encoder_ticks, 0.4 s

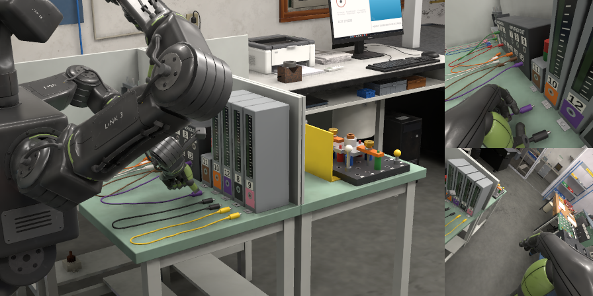R joints 142 50 -78 121 111 -105 75, 302 -167 440, 0 0 -100, 100 0 0, 96, tips 15 -12 123, 21 106 124, 4 106 125, -13 107 122, -28 104 102. L joints 92 36 -120 101 -136 87 -10, 556 262 38, 50 -4 -87, -12 -99 -2, 7, tips 17 -31 106, 18 -63 108, 6 -43 74, -10 -40 66, -21 -39 60. Torso joints 381. Base. Camera -252 -1227 710, 49 81 -31, 85 -53 -3
3662,2613,1166,3421,3311,853,2901,96,15,-12,123,21,106,124,4,106,125,-13,107,122,-28,104,102,3097,2458,680,3195,505,3042,1940,7,17,-31,106,18,-63,108,6,-43,74,-10,-40,66,-21,-39,60,381,0,0,2048

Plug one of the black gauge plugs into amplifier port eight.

3662,2613,1166,3422,3312,853,2901,96,15,-12,123,21,106,124,4,106,125,-13,107,122,-28,104,102,3084,2424,687,3206,505,3066,1965,7,17,-31,106,18,-62,108,6,-44,74,-10,-41,66,-21,-39,60,381,0,0,2048
